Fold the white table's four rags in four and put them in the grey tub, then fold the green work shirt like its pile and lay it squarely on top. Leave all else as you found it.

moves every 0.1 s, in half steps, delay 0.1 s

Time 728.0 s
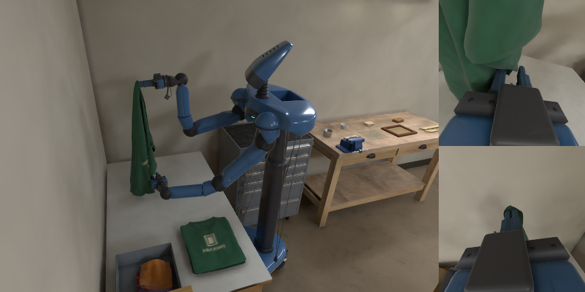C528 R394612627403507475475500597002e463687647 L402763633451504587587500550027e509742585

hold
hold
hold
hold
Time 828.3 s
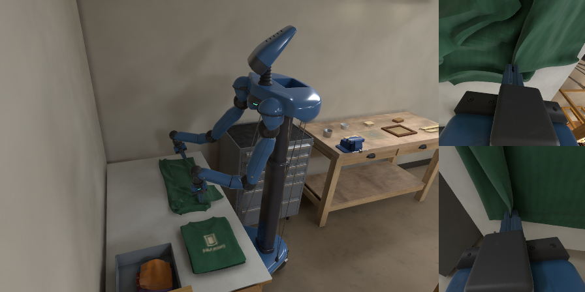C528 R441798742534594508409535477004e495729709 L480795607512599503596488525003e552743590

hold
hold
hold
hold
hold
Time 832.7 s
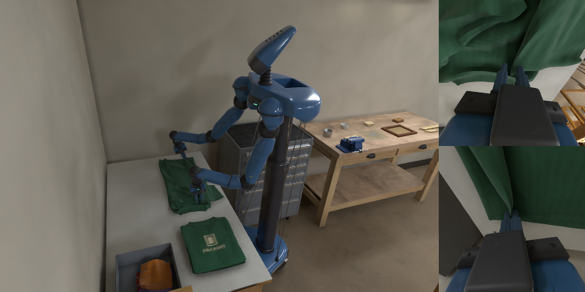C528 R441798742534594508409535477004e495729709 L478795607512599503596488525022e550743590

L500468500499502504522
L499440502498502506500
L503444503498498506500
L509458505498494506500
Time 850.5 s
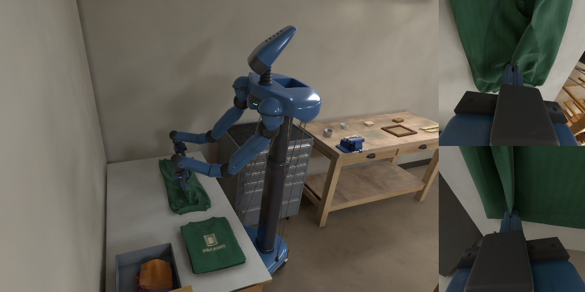C528 R441798742534594508409535477004e495729709 L453783621517598505597482516003e520729598

hold
hold
L501508511501504496500
L501516521502510494500
L500520526502510494500
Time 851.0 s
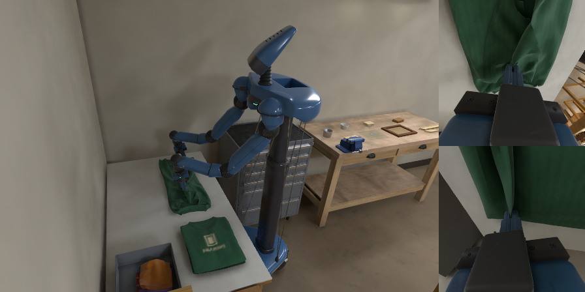C528 R441798742534594508409535477004e495729709 L453784622519598505597481515003e520729599

L501520524502510494500
L502520520503510493500
L503520518503510493500
L503520518506510492500
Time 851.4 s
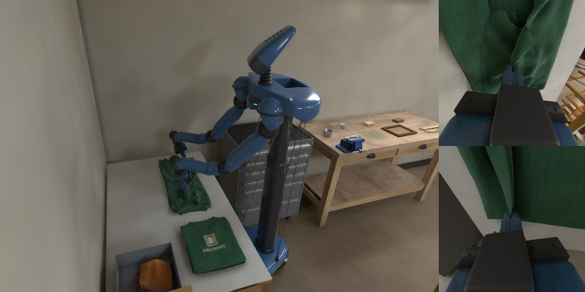C528 R441798742534594508409535477004e495729709 L453788627524597505597475507003e516725601

L502522517506510492500
L501524514505510491500
L500522513505510491500
L499514507504506495500
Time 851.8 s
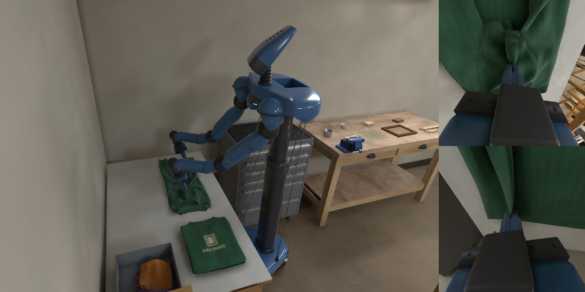C528 R441798742534594508409535477004e495729709 L454793630531595507595469498003e510720604

hold
hold
hold
hold
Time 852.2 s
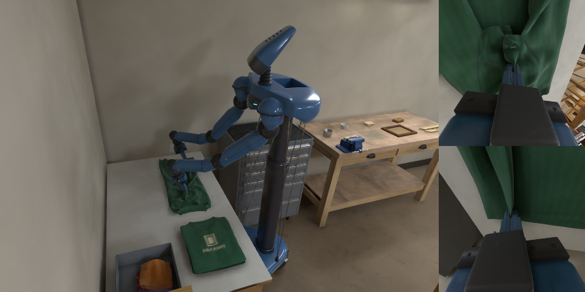C528 R441798742534594508409535477004e495729709 L454795631533594508594467495003e507717605

L507502501
L513504503
L513504503
L509502502
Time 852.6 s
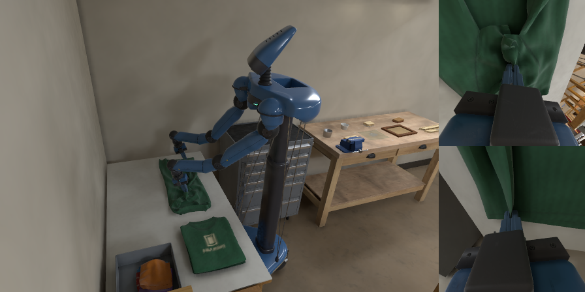C528 R441798742534594508409535477004e495729709 L455796632533594508594467496003e509719604

L506502502
hold
hold
hold
R500500500500500500526 L500500500500500500533
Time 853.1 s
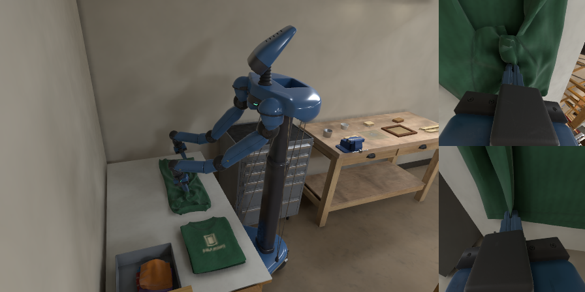C528 R441798742534594508409535477004e495729709 L456796632533594508594467495003e510720604

hold
hold
hold
hold
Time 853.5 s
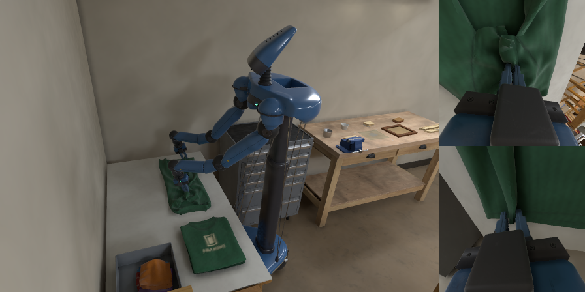C528 R441798742534594508409535477027e495729709 L456796632533594508594467496014e510720604

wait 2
L501498498
R500498500 L498498499
R496498499 L494500498
R491498498 L490500497
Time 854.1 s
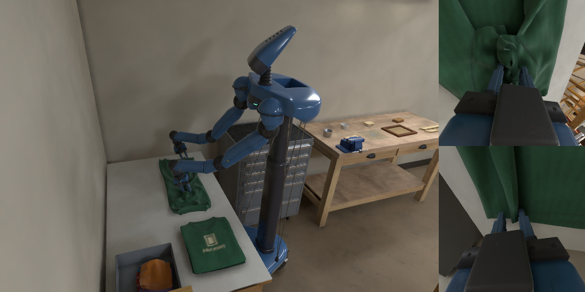C528 R441798742534594508409535477030e495729709 L456796632533594508594467495036e510720604

R491500498 L490500497
R491500498 L488498498
R491500498 L490498497
R494498498 L493500497
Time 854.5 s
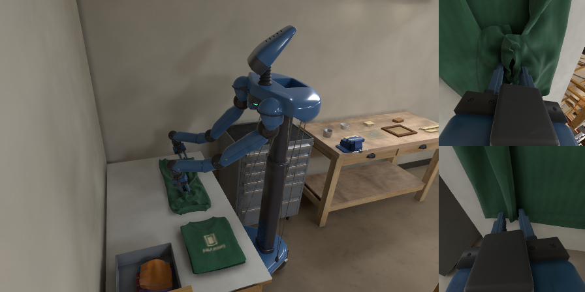C528 R439798741534594508409535477030e493728709 L454796631533594508594467495036e507717605

hold
hold
R500500500 L500498500
hold
hold
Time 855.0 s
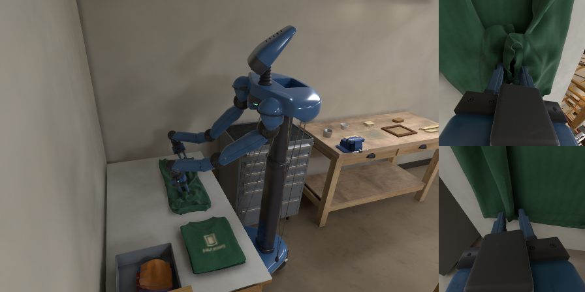C528 R438798741534594508409535477030e492727709 L453796631533594508594467495036e506716605

R479480494499500504500 L474482494497496510500
R460460489498500512500 L453462488494492521500
R464452491497500516500 L462452487494490523500
R478450495496500517500 L479450488494490521500
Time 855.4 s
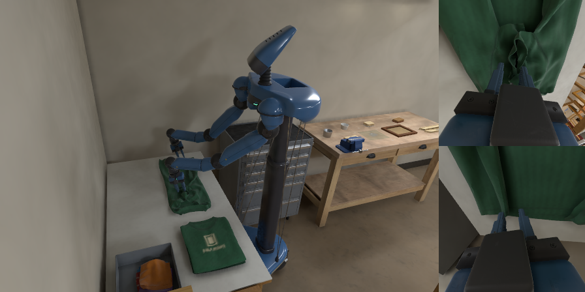C528 R433792740528596507407529477030e491726709 L446791629524597506597476500036e507717604

R490448497495500519500 L494446482493490518500
R494446498495500519500 L503442474495490516500
R494448498495500519500 L506444467496490515500
R497450497495500519500 L506448464494490513500
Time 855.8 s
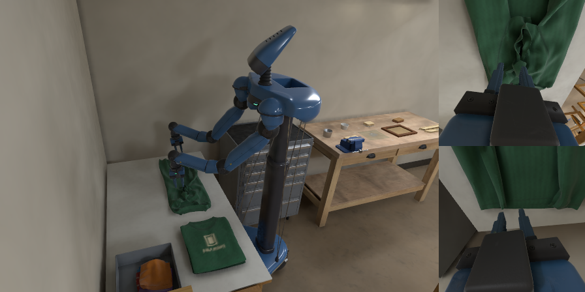C528 R430781739514599504404515476030e496730708 L445778625509600503599491509036e515725601

R498454496496500515500 L510452462496490512500
R499458494497500510500 L513456462498492509500
R499458494500500510500 L517458460500492513500
R499460492501500514500 L520460460501492518500
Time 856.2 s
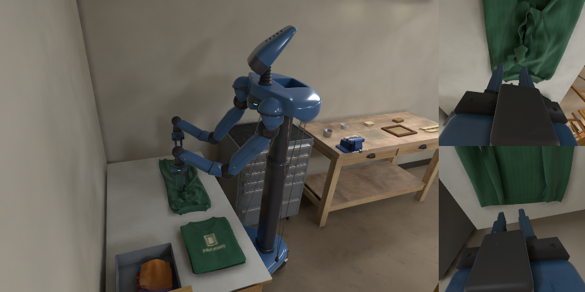C528 R430771738503600501403503476030e499732708 L447768616500600501599500516036e521730598

R502462488502500517500 L524462458501492521500
R504464488502500517500 L527464455501492521500
R504466488502498517500 L532466451499492520500
R503470487502498517500 L532472454499492517500
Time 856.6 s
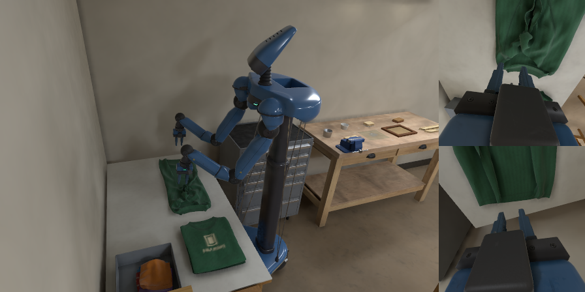C528 R430762736490599503403491475030e504734706 L452760606483599502596516522036e531736593

R502482491 L520484472500494510500
R500494497500500503500
hold
hold
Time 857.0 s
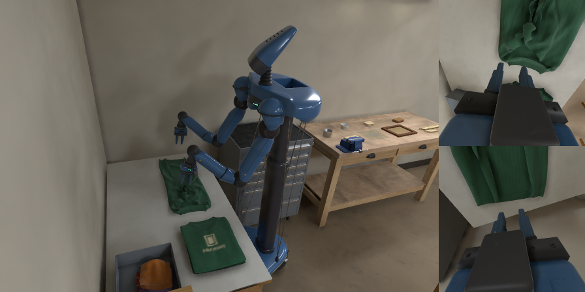C528 R431759734484599504404485475030e506736705 L456756601476597501594523525036e538739591

L500500500
hold
R503498500
hold
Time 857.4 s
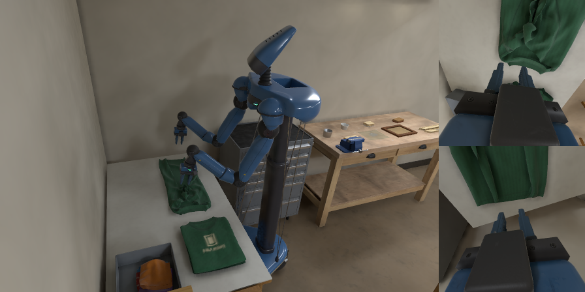C528 R430759734484599503404486475030e506736705 L456757601477597501594522525036e538739591

hold
L500500500
hold
hold
R510498478499506504530 L495502493501488498524
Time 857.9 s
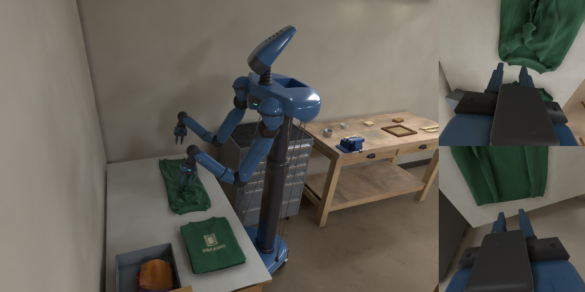C528 R430759734484599503404486475030e507736705 L456757601477597501594522525036e538739591

R518498455499512507500 L490504487503474497500
R520500447499514507500 L490504484504470498500
R519500448499514507500 L490502484504470498500
R520500450496514505500 L490504484505470497500
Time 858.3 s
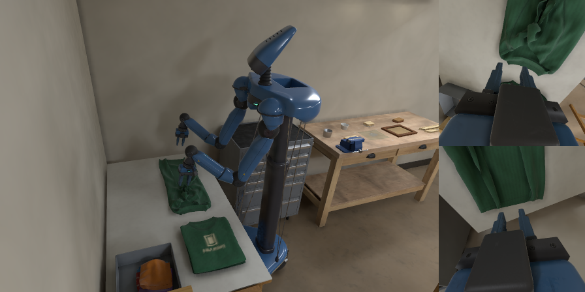C528 R433759727480598504403481482031e512739701 L454757599478598499589520540047e536738590

R520500450494512501500 L490504487505470497500
R520500450495512503500 L489504488503470497500
R519498448495514506500 L489504488503470497500
R520500447495514503500 L490504487505470497500
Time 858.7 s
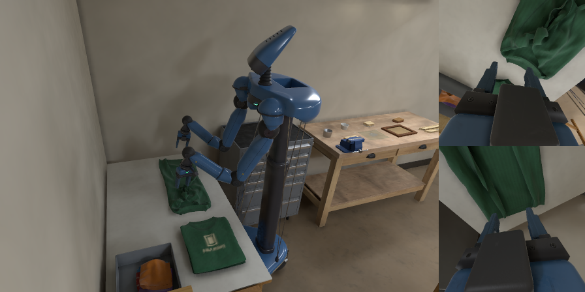C528 R438759715477597504403478492060e519741696 L452758596481598498578517560060e534737590

R522500448494512501500 L491504485505470497500
R520498450492512504500 L490504484504470498500
R519500448492512507500 L489504486503470497500
R519500448493512505500 L489506488504470495500
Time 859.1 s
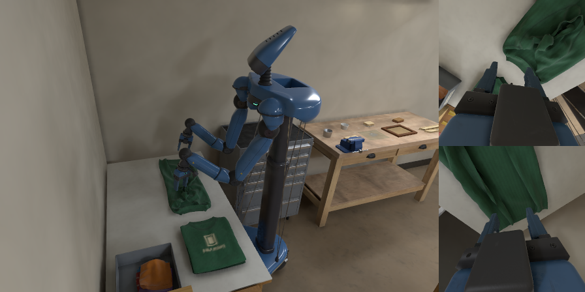C528 R442759704475597502403475503060e525743693 L449760593484599497562512577060e531736589

R522500448493512499500 L489504488505470497500
R522500448491512498500 L490504487504470498500
R522500448491512498500 L490504487504470498500
R522500448491512498500 L490504487505470497500
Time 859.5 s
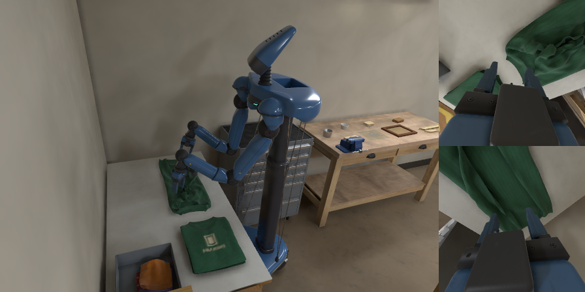C528 R447759692474596499404474514060e530744691 L447761590488599497543508590060e527734588

R519500451491512498500 L490504487503472497500
R511500470 L493502492501482498500
R505498491 L498500499
hold
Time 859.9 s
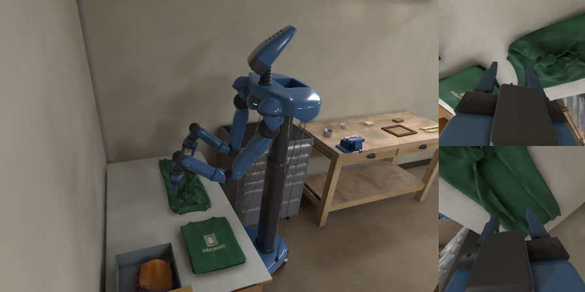C528 R451759682475597497406476523060e533744689 L445762588490599497525505597060e525733587

hold
R500500500
hold
R498500499 L500500500
L499500502
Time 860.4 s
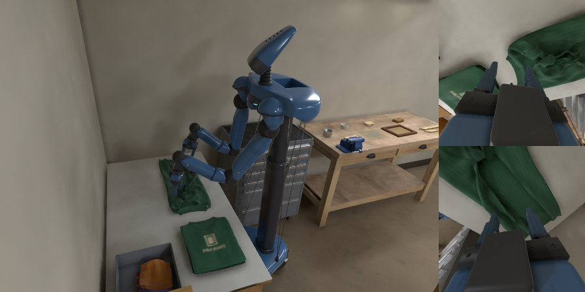C528 R451759682475597496406476522060e533744690 L445762588490599497525505597060e525733587

hold
R500500500
hold
R500500500
R504502485498504499500 L498502496500492500500
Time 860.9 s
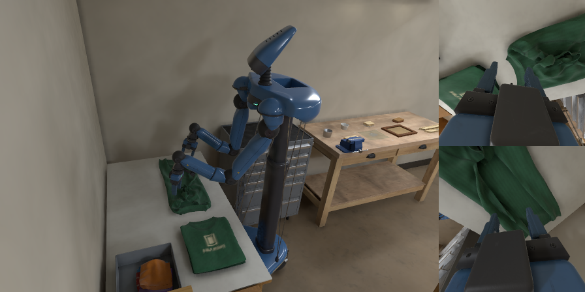C528 R450759682475597496406476522060e533744689 L445762588490599497525505597060e525733587

R511508458498510496500 L495506491501480498500
R518512437498512496500 L492508488501472498500
R519512433496514499500 L490510487503468500500
R519512433494514501500 L490510487503468500500
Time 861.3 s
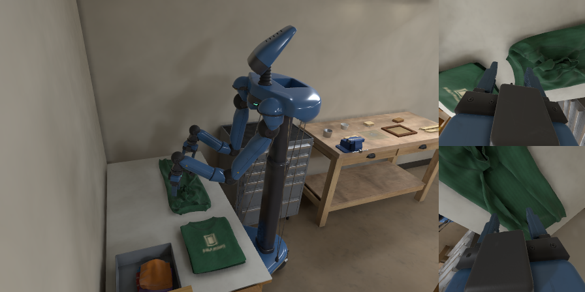C528 R453761674476597497407478528060e534745689 L444763586491600497512504599060e524732587

R520512434495514496500 L490508487501468498500
R520512434495514493500 L490508487501468498500
R519512433495512493500 L490510487503468500500
R519512433496512492500 L489510488503468500500
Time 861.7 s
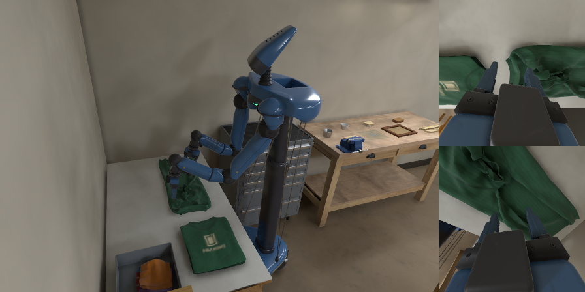C528 R457763659478597496410481539060e535745687 L441765583493600496487503599060e521731586

R520512434496514492500 L490508490501470498500
R520512434493514492500 L492508488501470498500
R519510433493514492500 L490508487503468500500
R520510434496512492500 L490508487503468500500
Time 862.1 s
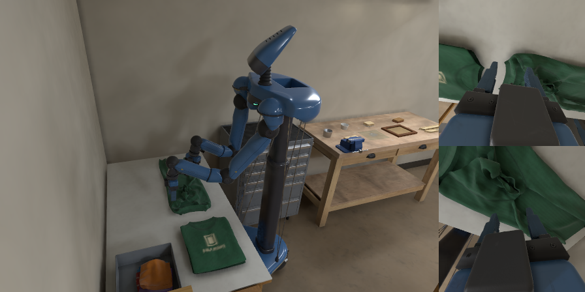C528 R461766644483598495414487549060e533744684 L439767581495600496464502593060e519729585

R520512434496512492500 L490510487501468498500
R519512433496514492500 L490510490501470498500
R519512433495514493500 L490508490503470500500
R520512434496514492500 L490508487503468500500
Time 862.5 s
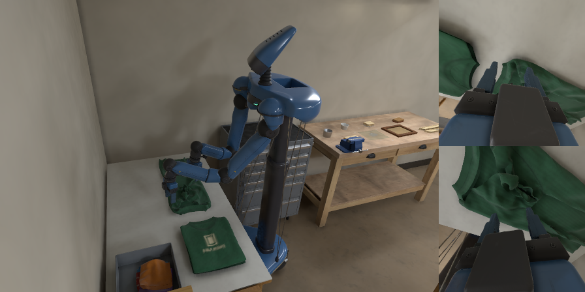C528 R465769630489599495419494558060e529743679 L437770578497600497442501582060e517728583

R522510435500514487500 L490510487501468498500
R516508451502510488500 L492508491500476500500
R508504478
L500498500500498500500
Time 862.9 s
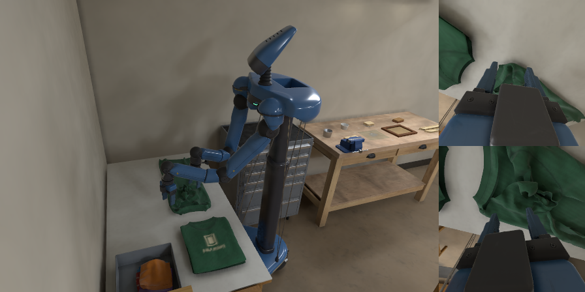C528 R469772616495600496425500566060e525741672 L435772575498600498425500567060e515726582

hold
R500498503500500500500
R500500500
hold
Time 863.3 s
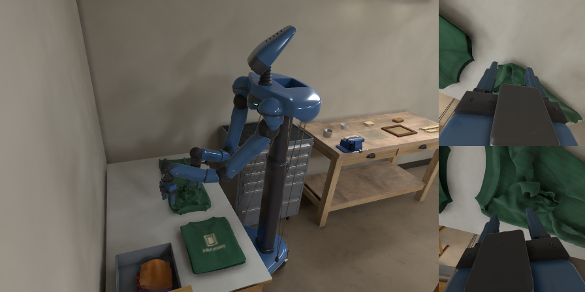C528 R470772616496600495425500566060e525741672 L435772576498600498425500566060e514726582

B499504496
R500498500 B497510490
B495517482
B493523475
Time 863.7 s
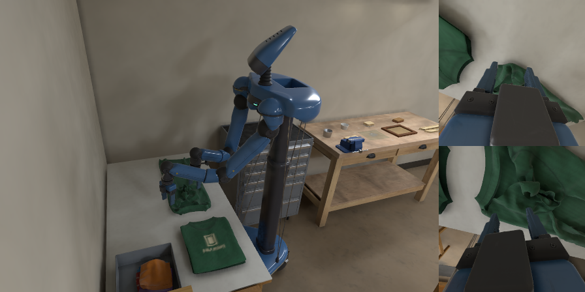C528 R470772616496600495426500567060e526741671 L434772576498600497426500567060e515726581

B492530469
B490535463
B489540458
B488544453
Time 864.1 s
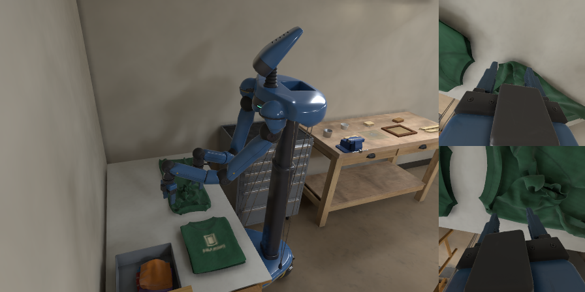C528 R475772614496600496433500574060e535741664 L435772578498600498432500574060e516726576

B488547450
B487550447
B487551446
B487551446
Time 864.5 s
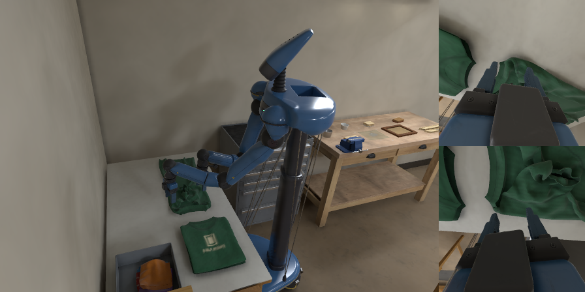C528 R481772611495600496445500583060e549741651 L437772581498600498444500583060e516726567

B487551446
B487550448
B488546451
B489543454
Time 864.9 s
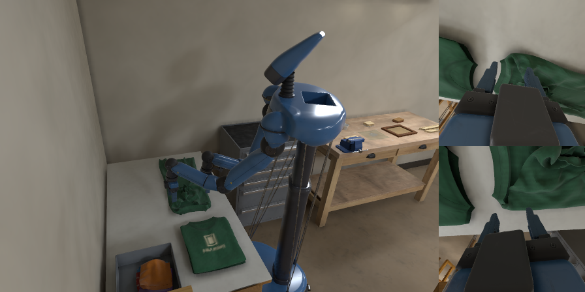C528 R488772606494600498459500591060e561741634 L439772584497600499459500591060e515726557

B490539458
B491534464
B492527470
B493522477
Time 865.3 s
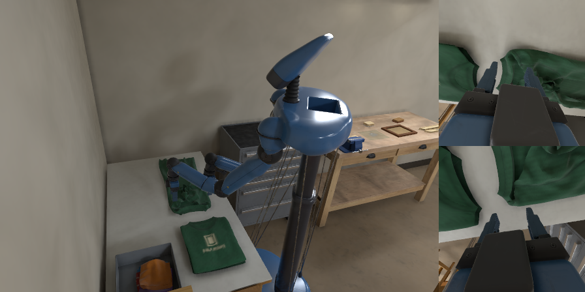C528 R492772602494600498471500596060e568741620 L441772586497600499471500596060e512726550

B495515484
B498508491
hold
hold
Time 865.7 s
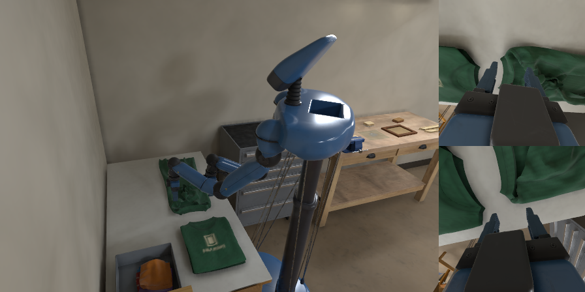C528 R494771600494600499476500597060e571741614 L442771587497600499476500597060e511726547

hold
hold
hold
R503516497503500500500 L499516494503500500497
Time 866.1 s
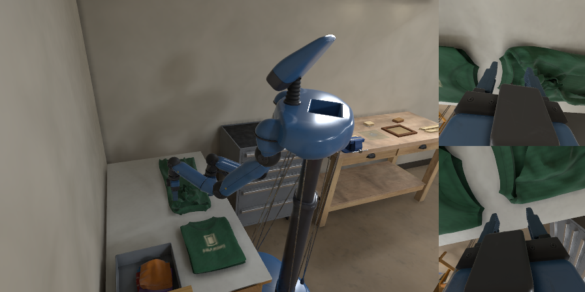C528 R494772601494600498476500597060e571741615 L442772588497600499476500597060e511726547

R503536500505500497500 L496536492506500499500
R502544501507500495500 L496544492506500499500
R502542501507498498500 L497542495506498499500
R503540500507498498500 L497542495507498501500
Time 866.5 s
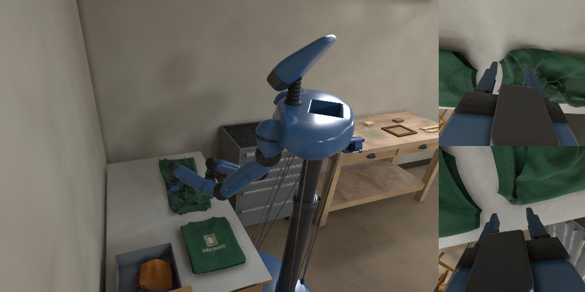C528 R494778600496600502476497597060e572741614 L442778586498600502476497597060e512727545

R503540500507500498500 L498540496507500501500
R502540501506500499500 L498540499506500499500
R502542501504500498500 L497540500
R502542501 L497542500
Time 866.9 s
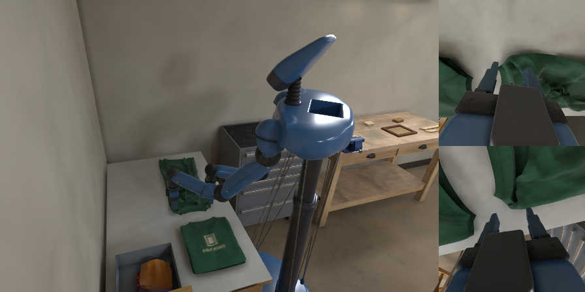C528 R495787600498600507475493597060e573742614 L441787585498600507475493597057e512728543

R499540502 L499542502502500501500
R499542502 L500540500
R500538500 L500538500
R503522500 L500522500
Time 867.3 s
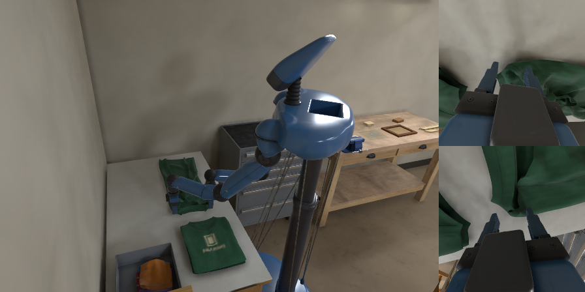C528 R494797601499600508475492597060e573742614 L441797585498600507475492597057e512727544

R500506500 L500506500
R500500500
hold
hold
hold
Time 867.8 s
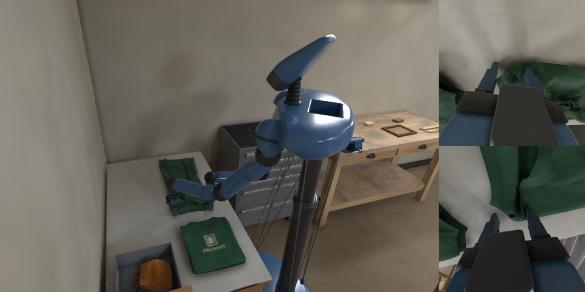C528 R495800601498600508475492597060e573742614 L440800586498600508475492597057e511727544

hold
R502500501
hold
hold
hold
R500498500500500500497 L500500500500500500497
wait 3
L501500498500500500497
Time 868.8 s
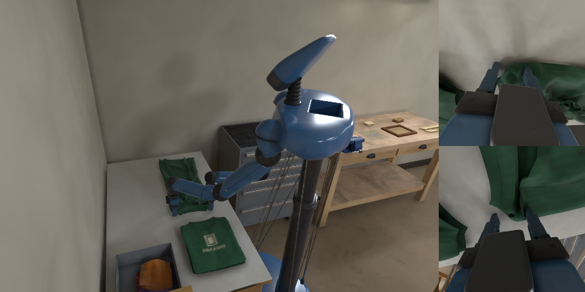C528 R495800601498600508475492597057e574742614 L440800586498600508475492597054e511727544

R500500500500500500497
L500500500500500500497
R500500500500500500497
L502498501500500500497
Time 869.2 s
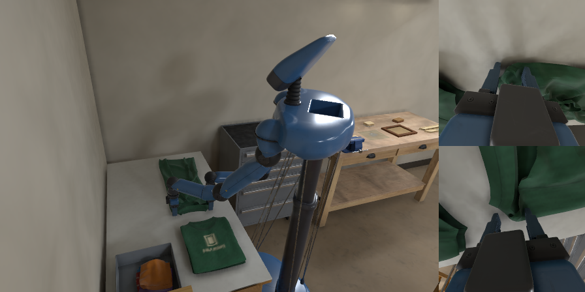C528 R495800601498600508475492597051e574742614 L440800585498600508475492597048e511727544

R500500500500500500497
L501500498500500500497
R501498498500500500497
L500500500500500500497
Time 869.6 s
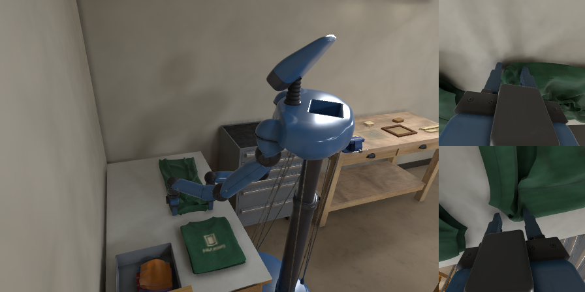C528 R495800601498600508475492597045e573742614 L441800585498600508475492597042e511727544

R502500501500500500497
L500498500500500500497
R500500500500500500497
L500500500500500500497
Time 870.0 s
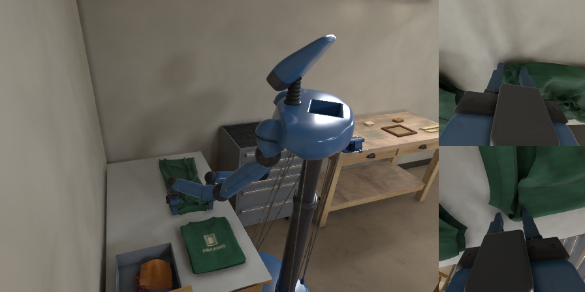C528 R495800601498600508475492597039e574742614 L441800586498600508475492597036e511727544

R500498500500500500497
L500500500500500500497
R500500500500500500497 L500504500
L500506500500500500497
